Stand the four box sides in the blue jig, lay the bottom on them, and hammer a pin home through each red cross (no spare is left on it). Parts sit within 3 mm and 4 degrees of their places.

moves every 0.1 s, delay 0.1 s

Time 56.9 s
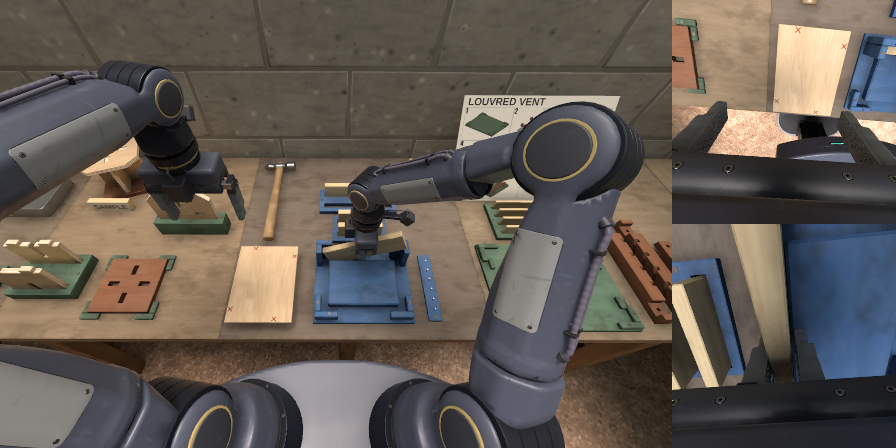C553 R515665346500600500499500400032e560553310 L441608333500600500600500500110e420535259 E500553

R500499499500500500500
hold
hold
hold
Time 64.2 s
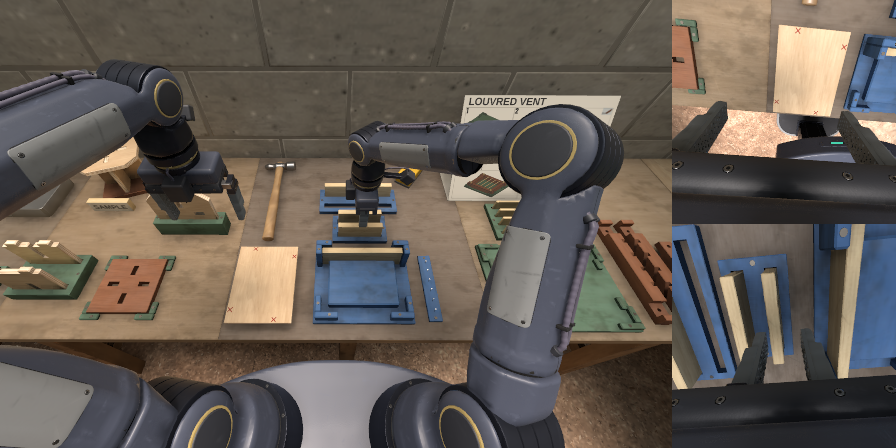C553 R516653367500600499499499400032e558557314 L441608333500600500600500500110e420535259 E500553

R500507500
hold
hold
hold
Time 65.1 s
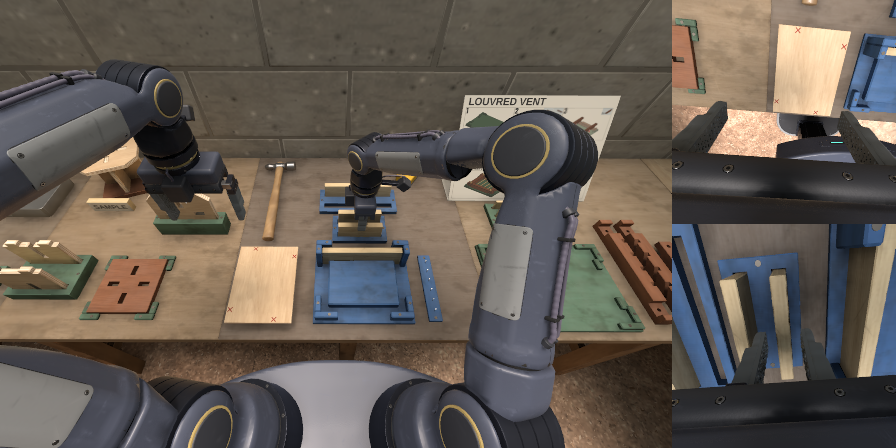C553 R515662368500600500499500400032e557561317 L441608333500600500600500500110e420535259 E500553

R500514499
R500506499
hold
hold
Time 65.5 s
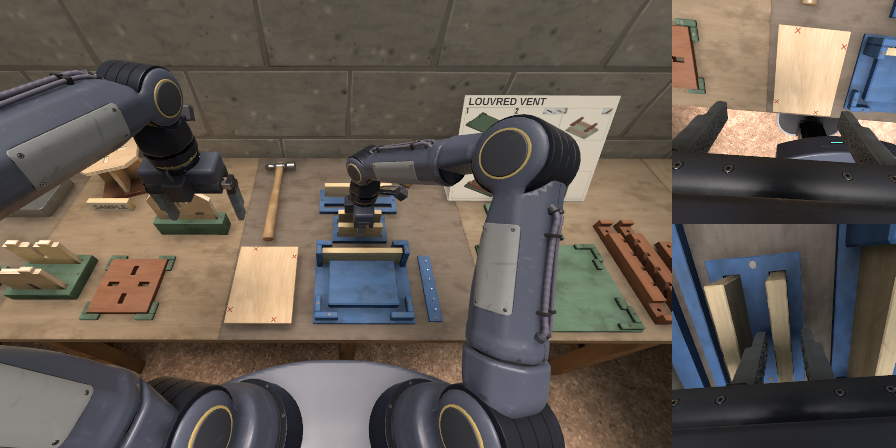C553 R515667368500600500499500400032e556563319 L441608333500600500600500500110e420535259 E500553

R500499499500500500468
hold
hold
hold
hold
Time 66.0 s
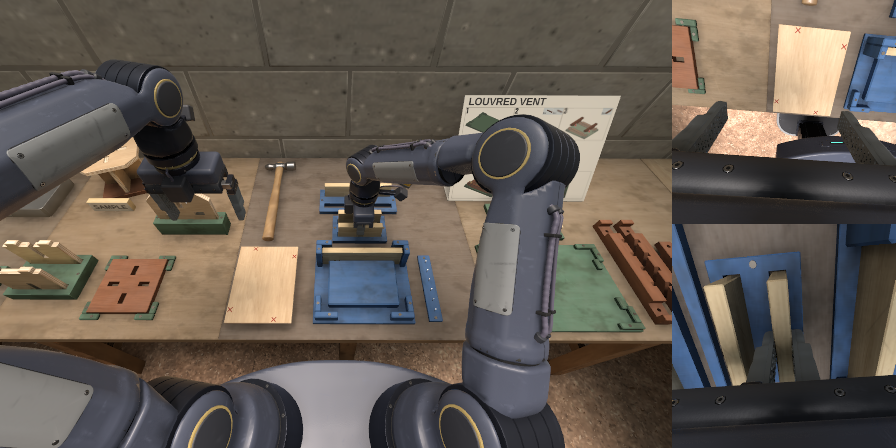C553 R515667367500600500499500400014e556563319 L441608333500600500600500500110e420535259 E500553

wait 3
R501491500
R501481500
R500468499
R500458498
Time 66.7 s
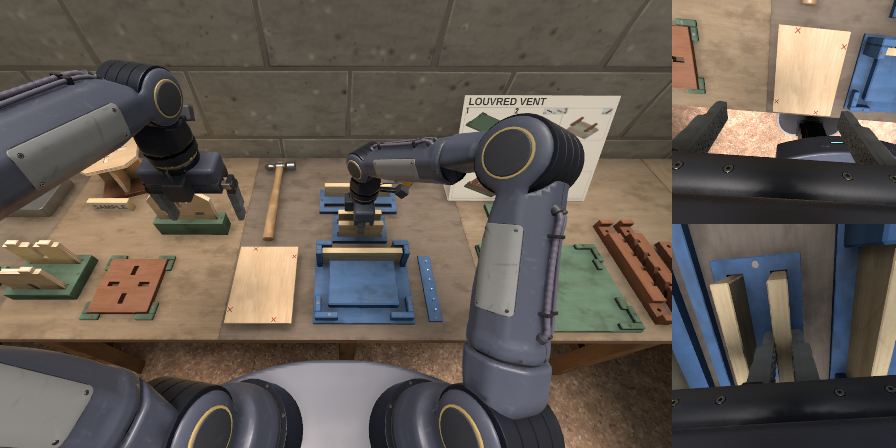C553 R515662368500600500499500400014e557560316 L441608333500600500600500500110e420535259 E500553

R498452495500501500500
R496452492500502500500
R494466489500509500500
R494483488500515500500
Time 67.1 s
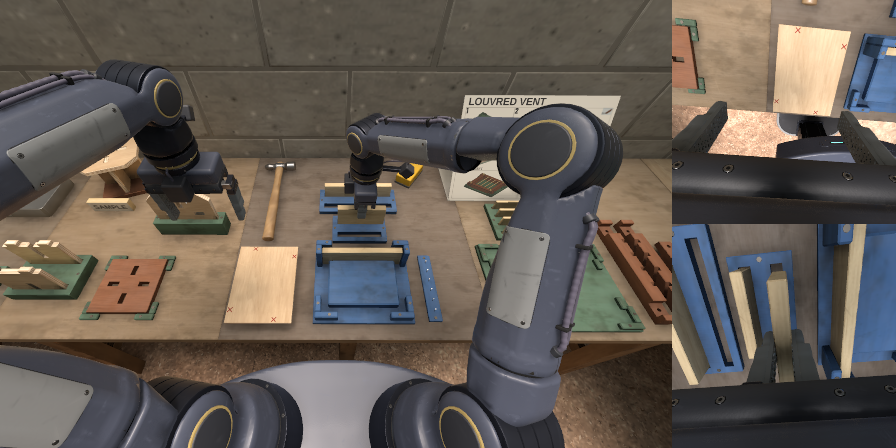C553 R514643366500600500497500400014e558552309 L441608333500600500600500500110e420535259 E500553

R494494487500518500500
R493497486500519500500
R491498484500520500500
R491498483500519500500
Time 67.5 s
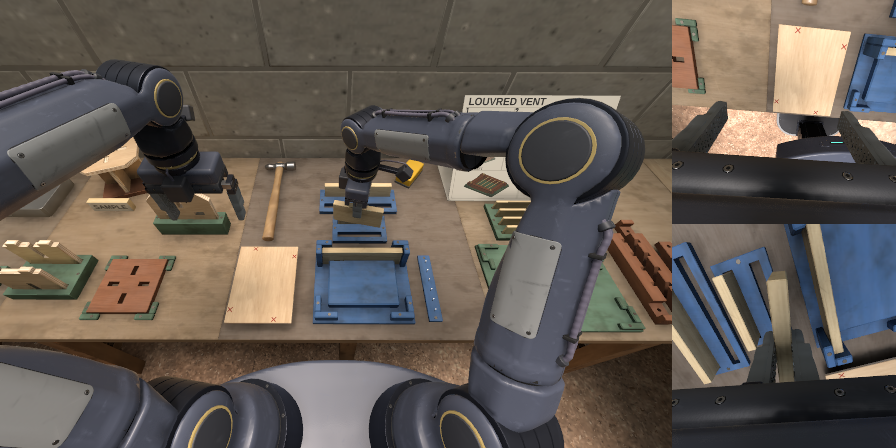C553 R511641360500600500470500405014e556549305 L441608333500600500600500500110e420535259 E500553

R491499482500519500500
R491499483500519500500
R490499483500520500500
R490500482500520500500
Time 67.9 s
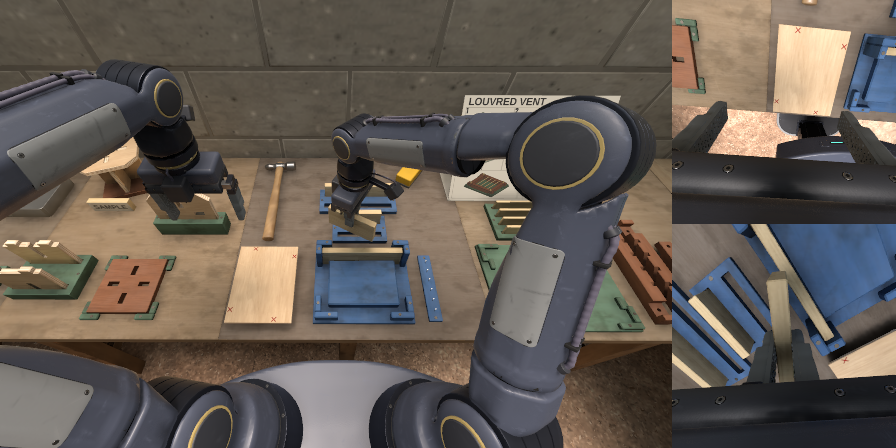C553 R507641353500600500444500417014e553546301 L441608333500600500600500500110e420535259 E500553

R490499482500519500500
R491499483500519500500
R491499483500519500500
R491499483500519500500
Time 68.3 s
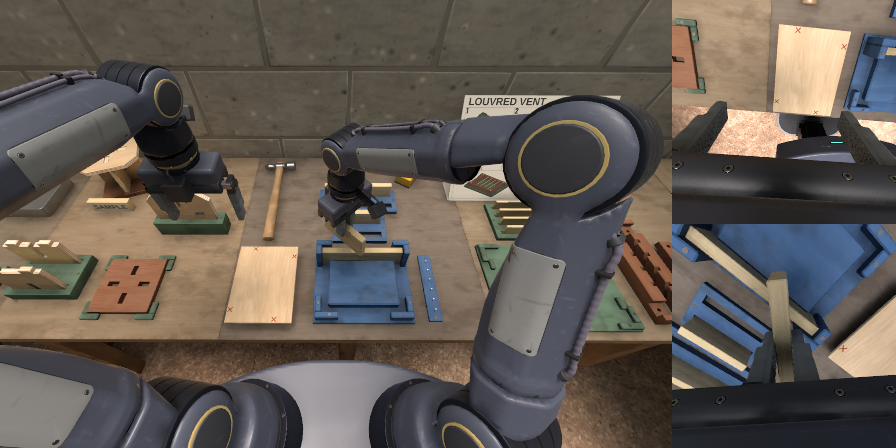C553 R503641346500600500423500436014e550543297 L441608333500600500600500500110e420535259 E500553

R491499482500519500500
R490499482500519501500
R491500482500519501500
R491499483500520500500
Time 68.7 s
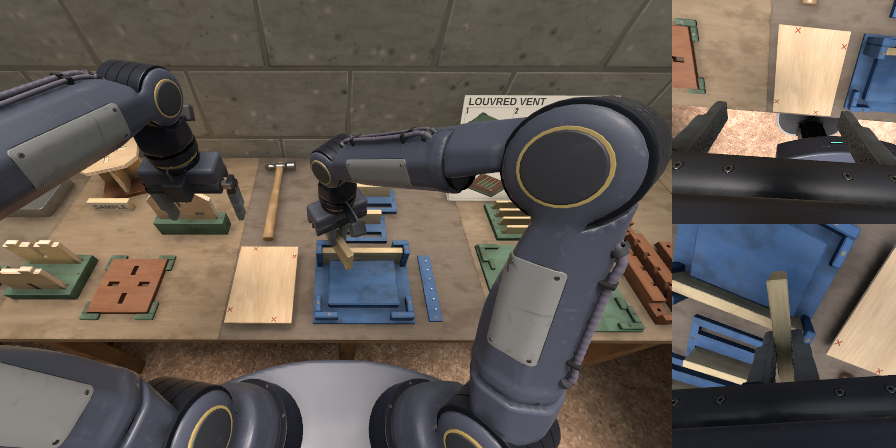C553 R498641339500600500408500460014e547541293 L441608333500600500600500500110e420535259 E500553

R491499483500520500500
R491500483500519500500
R493502485500518500500
R493504487500517500500
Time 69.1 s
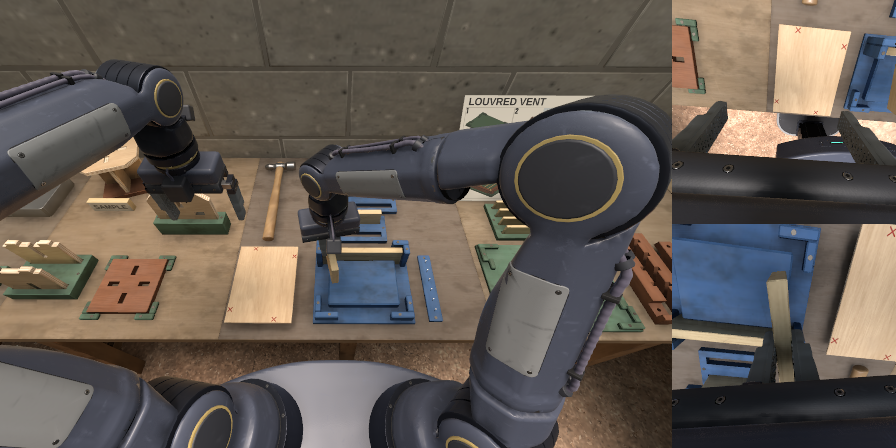C553 R494641333500600500401500487014e544539290 L441608333500600500600500500110e420535259 E500553

R495510490500511500500
R497514493500505500500e495504505
R499510496
hold
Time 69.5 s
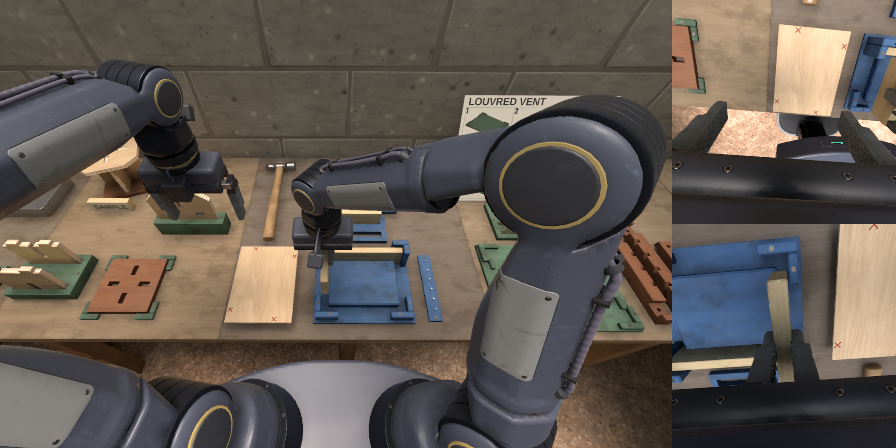C553 R492645329500600500400500501014e541540290 L441608333500600500600500500110e420535259 E500553

hold
hold
R501508500
R501517500
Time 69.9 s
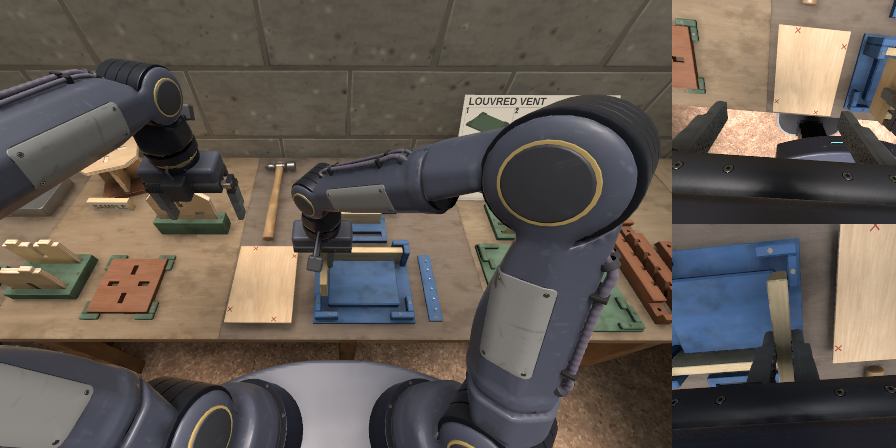C553 R492646329500600500400500501014e541540291 L441607333500600500600500499110e420535259 E500553

R500527500
R499530500
R500531499
R501526499
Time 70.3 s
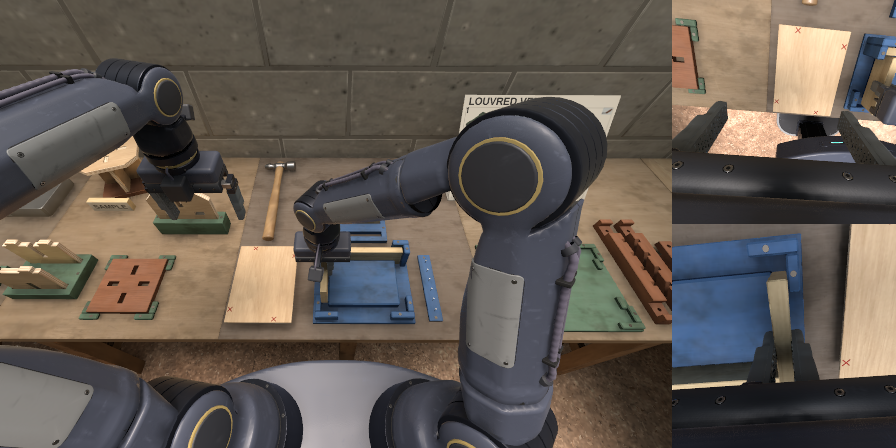C553 R492659330500600500400500501014e535544297 L441607333500600500600500499110e420535259 E500553

R501518499
R500511500500500500518
hold
R501501500
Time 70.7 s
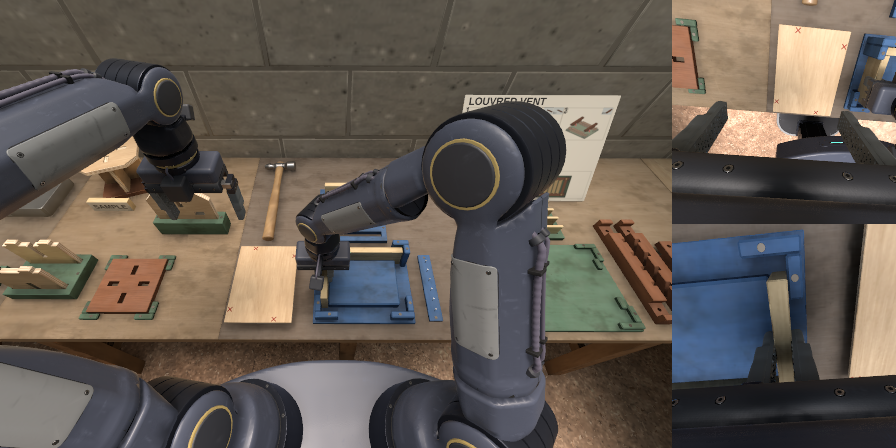C553 R492665330500600500400500501019e533546299 L441607333500600500600500499110e420535259 E500553

hold
hold
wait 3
R500492499
R501482500
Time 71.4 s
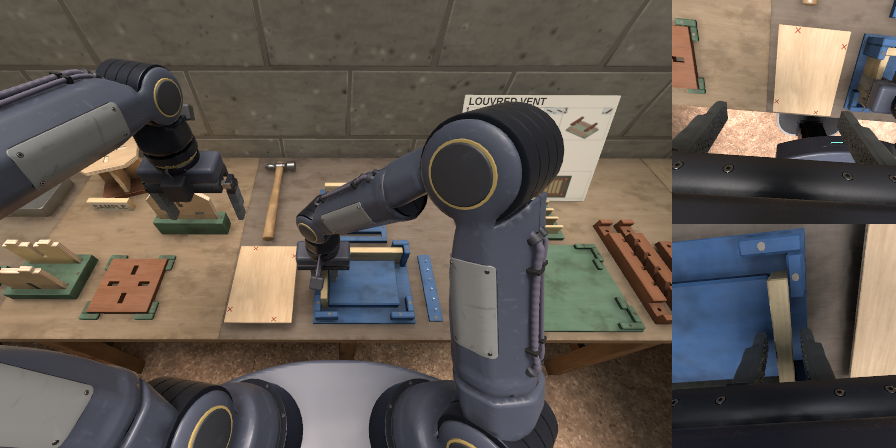C553 R492664330500600500400500501032e533546299 L441607333500600500600500500110e420535259 E500553

R502467501
R503459504500499500500
R505465508500494500500
R507478512500488500500
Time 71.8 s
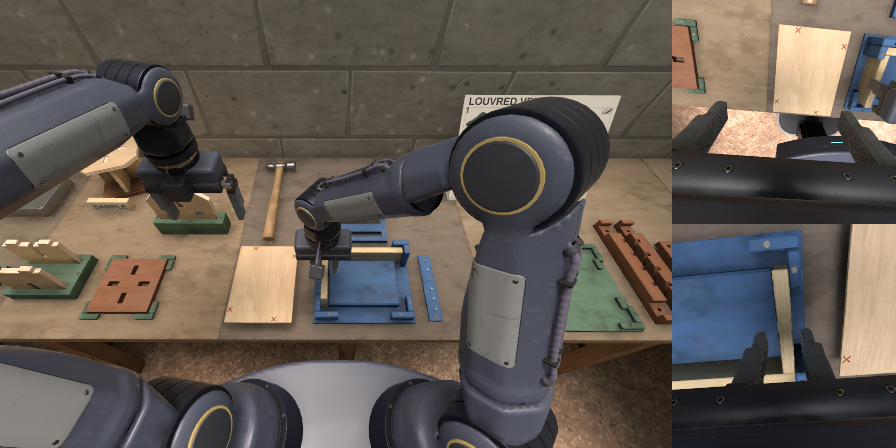C553 R493651331500600500400500499032e540541293 L441607333500600500600500500110e420535259 E500553

R508490515500484500500
R508495516500482500500
R509498516500482500500
R510499518500482500500
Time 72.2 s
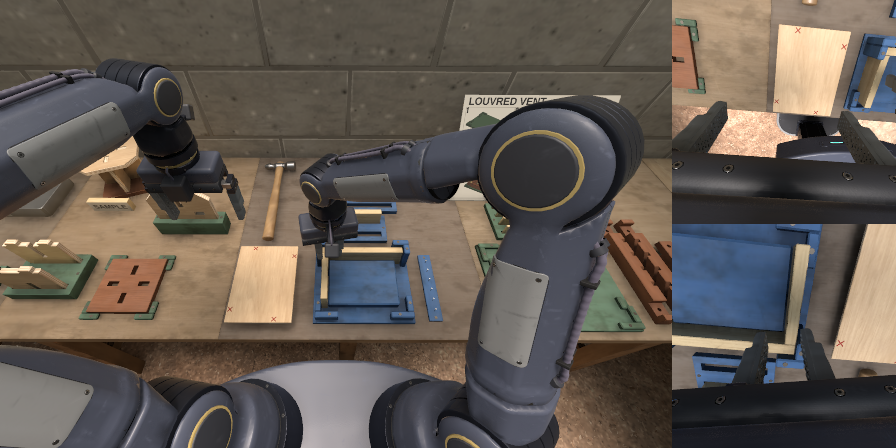C553 R496646338500600500403500476032e544542296 L441607333500600500600500500110e420535259 E500553

R510500519500482500500
R510501519500481500500
R510501519501481500500
R511501519501481500500
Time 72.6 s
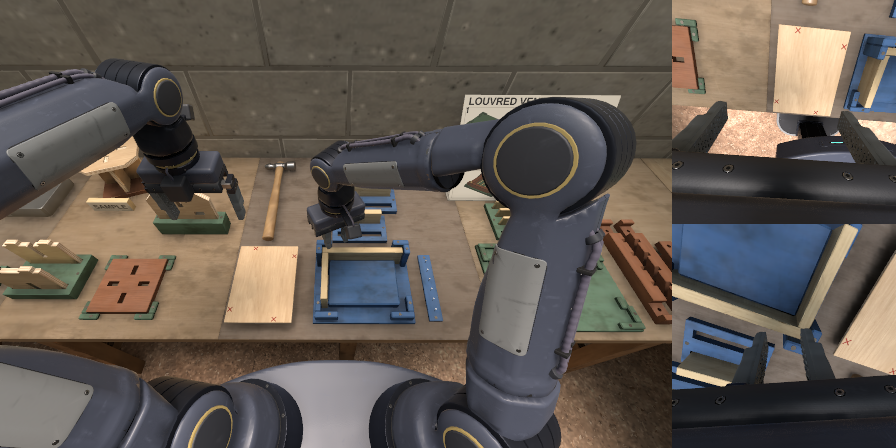C553 R500647346500600500413500450032e547546301 L441607333500600500600500499110e420535259 E500553

R510501519500482500500
R510500519500482500500
R510500519500482500500
R510500519500482500500
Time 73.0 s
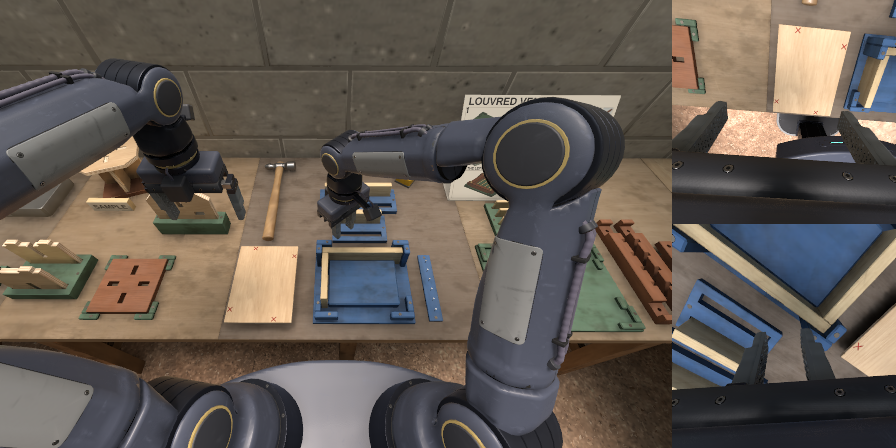C553 R504647354500600500429500429032e550549306 L441607333500600500600500500110e420535259 E500553

R510501520500481500500
R510501519500481500500
R510501519501481500500
R510500519501482500500
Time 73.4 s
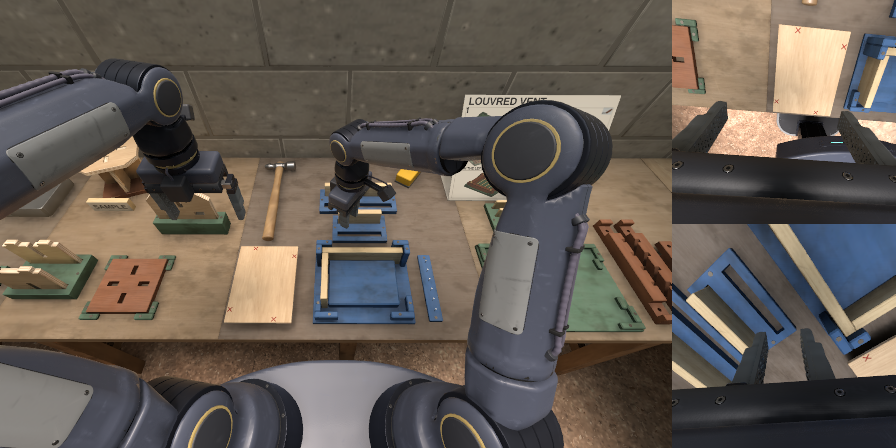C553 R508648363500600500451500413032e553553310 L441607333500600500600500499110e420535259 E500553

R510500519500482500500
R510501519500481500500
R510502518500481500500
R510503517500482500500
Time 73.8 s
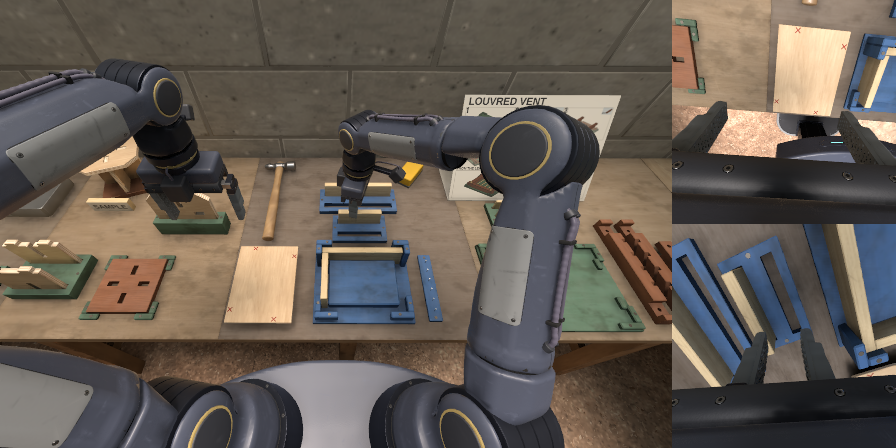C553 R512648371500600500476500403032e555558315 L441607333500600500600500500110e420535259 E500553

R508507515500484500500
R507512513501487501500
R505516509501492500500
R503516505
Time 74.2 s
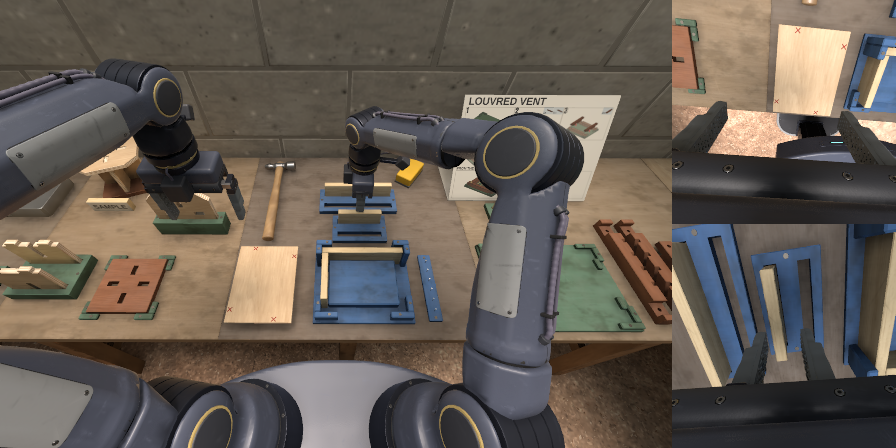C553 R515652378500600500498500400032e557563319 L441607333500600500600500500110e420535259 E500553

R501510501500499500500
hold
hold
hold
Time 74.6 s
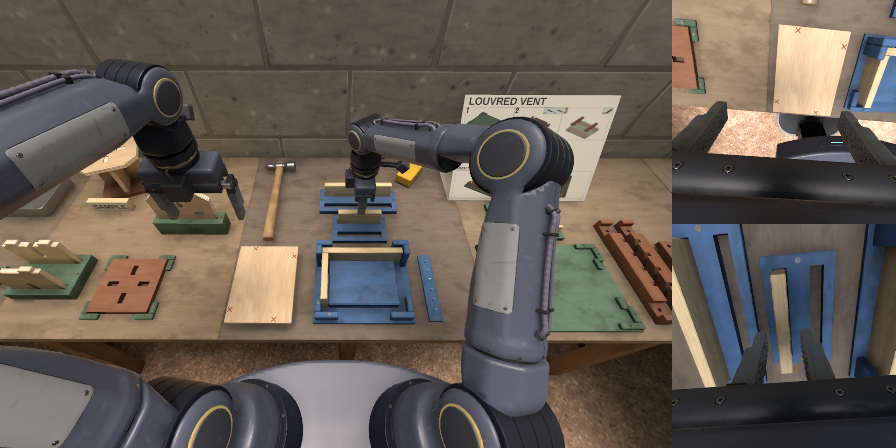C553 R516656379500600500500500400032e557565320 L441607333500600500600500500110e420535259 E500553

R500505499
R499512499
R499519499
R500523499
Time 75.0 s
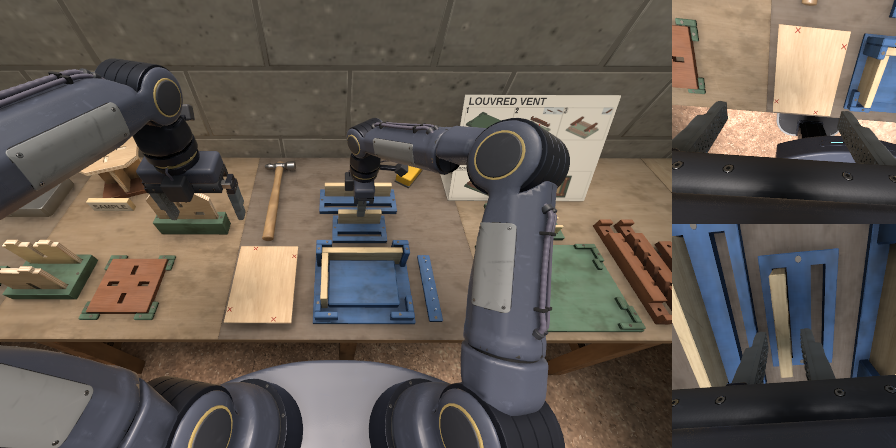C553 R515660379500600500499500400032e556566321 L441607333500600500600500500110e420535259 E500553

R500520499
R500514499
R500506499
hold
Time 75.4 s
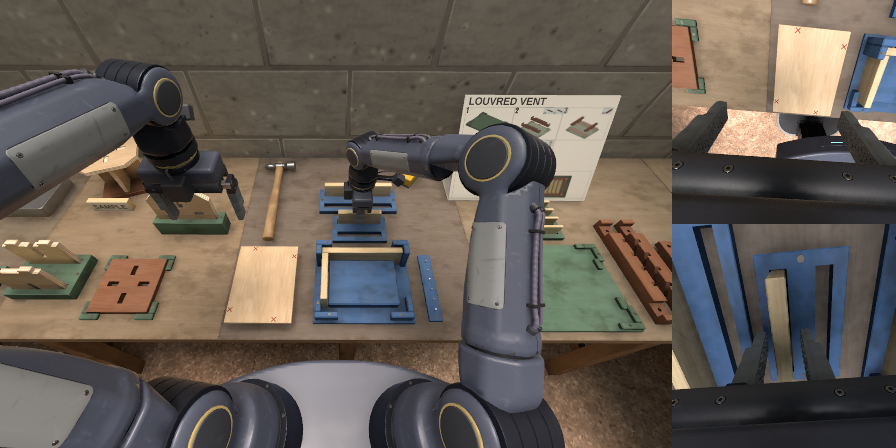C553 R515667379500600500499500400032e555569323 L441607333500600500600500500110e420535259 E500553

hold
R500499499500500500468
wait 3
R501499499
hold
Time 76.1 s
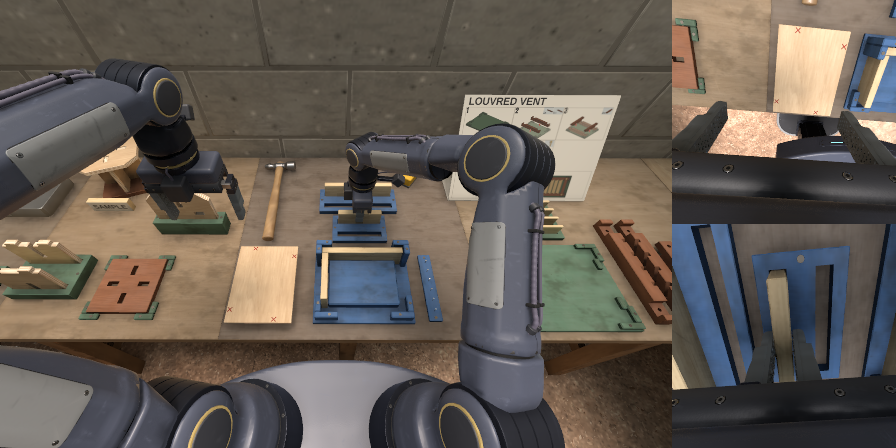C553 R515667379500600500499500400014e555569323 L441607333500600500600500500110e420535259 E500553

hold
hold
R500491499
R500481499
R500468499
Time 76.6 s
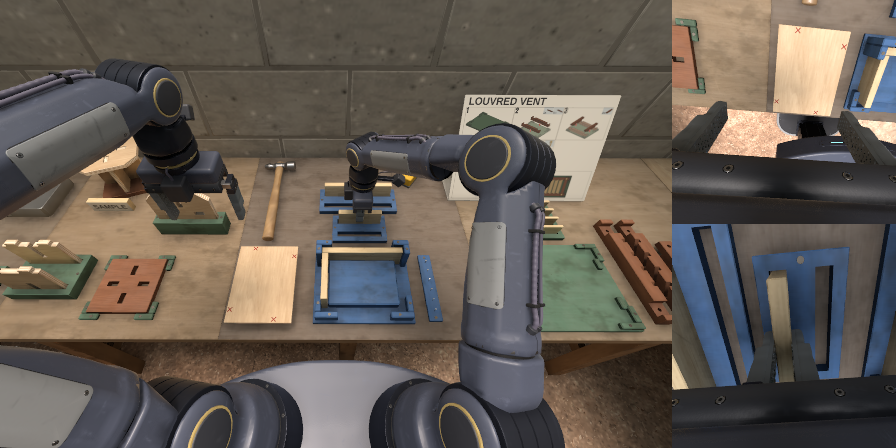C553 R515665378500600500499500400014e555568322 L441607333500600500600500500110e420535259 E500553

R501459498
R502451495500501500500
R504452491500503500500
R506466488500509500500
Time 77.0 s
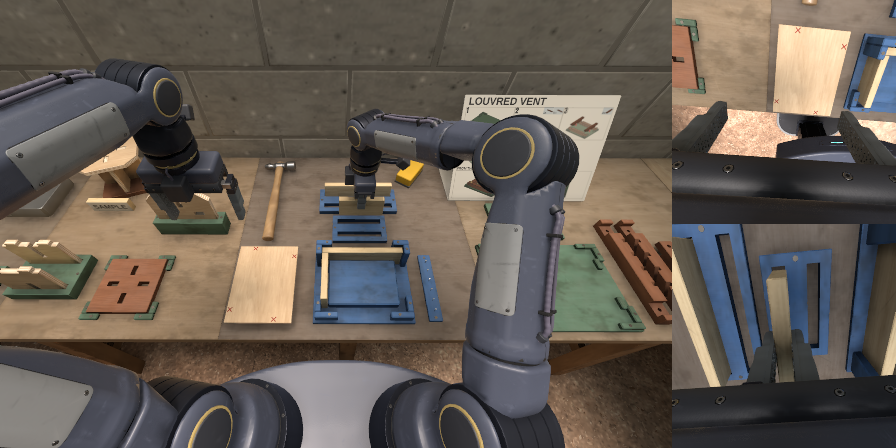C553 R516648377500600500498500400014e557559316 L441607333500600500600500500110e420535259 E500553

R507482485500515500500
R508494483500519500500
R509497480500520500500
R510498478500519500500
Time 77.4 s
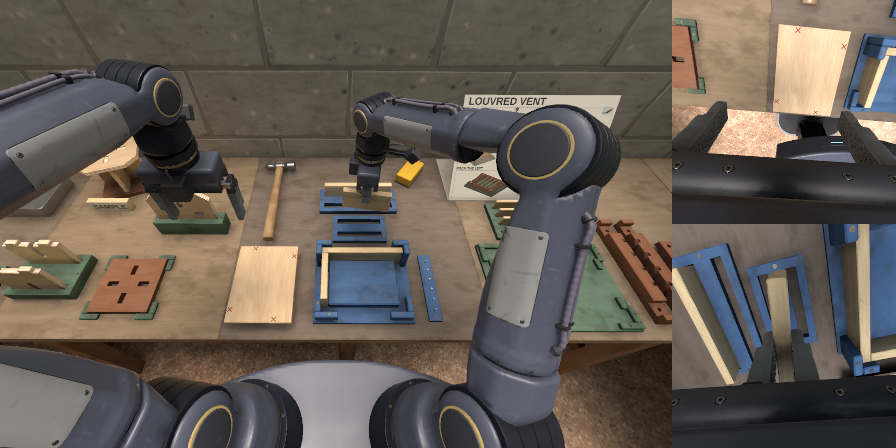C553 R519641371500600500476500403014e560553309 L441607333500600500600500500110e420535259 E500553

R511499478500519500500
R511499478500519500500
R510499478499519500500e508490486
R510499478500520500500
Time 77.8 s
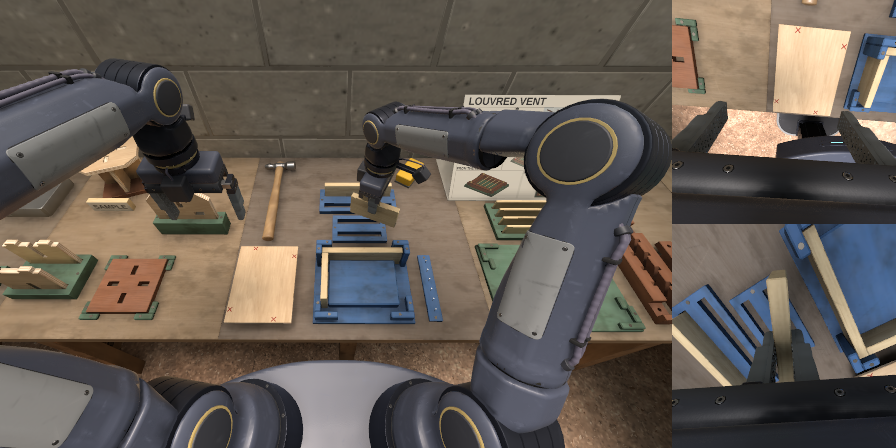C553 R523640362500600500451500413014e562548302 L441607333500600500600500500110e420535259 E500553

R511500478500520500500
R511499478500519500500
R511499477499519500500
R510499477500519500500
